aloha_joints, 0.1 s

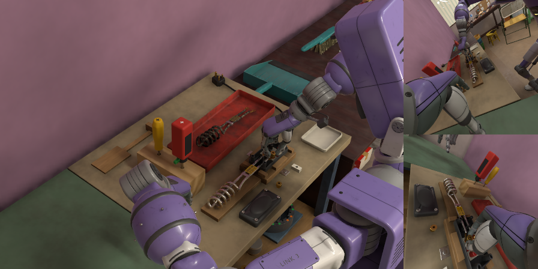R joints 147 50 -129 127 65 -34 45, 455 -91 902, 0 0 -100, 70 71 0, 3, tips 13 35 124, 16 61 124, 7 45 62, -10 43 56. L joints 116 82 -77 102 122 -78 -58, 435 323 983, 1 0 -100, -23 97 0, 66, tips 15 8 124, 16 -102 125, 6 -43 74, -10 -40 66. Torso joints 372. Base. Camera -154 909 1926, 51 -57 -64, -74 -68 2
[2.030, 1.437, -1.351, 1.781, 2.134, -1.356, -1.021, 0.69, 0.015, 0.008, 0.124, 0.016, -0.102, 0.125, 0.006, -0.043, 0.074, -0.010, -0.040, 0.066, 2.564, 0.868, -2.251, 2.223, 1.140, -0.602, 0.781, 0.03, 0.013, 0.035, 0.124, 0.016, 0.061, 0.124, 0.007, 0.045, 0.062, -0.010, 0.043, 0.056, 0.372, 0.000, 0.000, 0.000]

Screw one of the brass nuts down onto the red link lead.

[2.032, 1.435, -1.350, 1.779, 2.133, -1.358, -1.020, 0.68, 0.015, 0.008, 0.124, 0.016, -0.102, 0.125, 0.006, -0.044, 0.074, -0.010, -0.040, 0.066, 2.557, 0.865, -2.240, 2.223, 1.120, -0.623, 0.824, 0.00, 0.016, 0.045, 0.121, 0.017, 0.055, 0.122, 0.007, 0.045, 0.062, -0.010, 0.043, 0.056, 0.372, 0.000, 0.000, 0.000]
